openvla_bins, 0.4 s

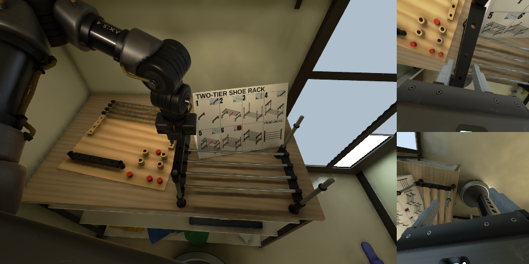R 482 85 337, 0 65 76, 34 71 -61, 110. L -60 27 583, 1 53 85, 100 3 -3, 42. Head 13 49. Camera 705, 0 -65 -76

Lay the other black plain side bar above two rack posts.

128 128 128 128 128 128 255 83 112 118 125 106 100 97 128 128
